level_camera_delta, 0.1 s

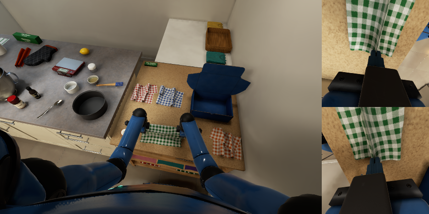R 143 899 373, 0 100 0, 12 0 99, 2. L -117 899 404, 0 100 0, -12 0 -99, 2. Base. Head 7 56. Camera 949, 0 83 56, 100 0 0

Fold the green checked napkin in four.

R499513493500500500499 L499513494500500500499 B500500500
